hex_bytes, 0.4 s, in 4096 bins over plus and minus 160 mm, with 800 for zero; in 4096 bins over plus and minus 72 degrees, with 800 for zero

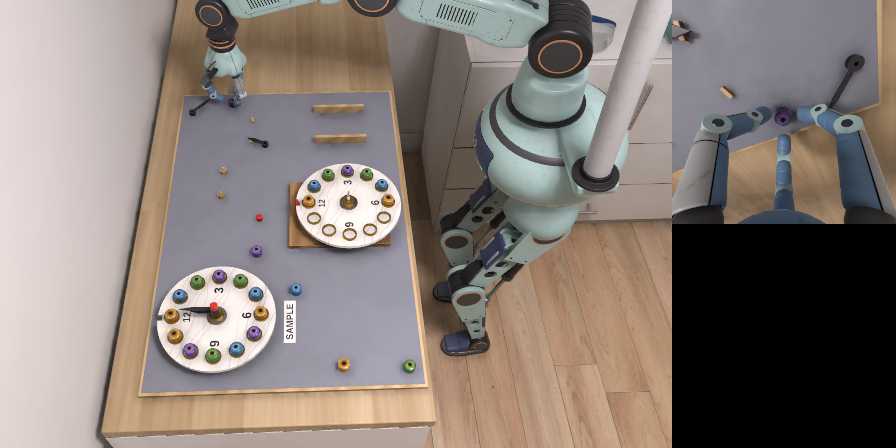R -248 1086 1183, 0 100 0, -62 0 78, 35, tips 0 -25 146, 22 13 146, -22 13 146. Base. Camera 1126, 0 81 59, 100 0 0

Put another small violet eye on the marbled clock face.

7FD7FF879800800800D7080083C8007CB7E480081D7ED800800800800
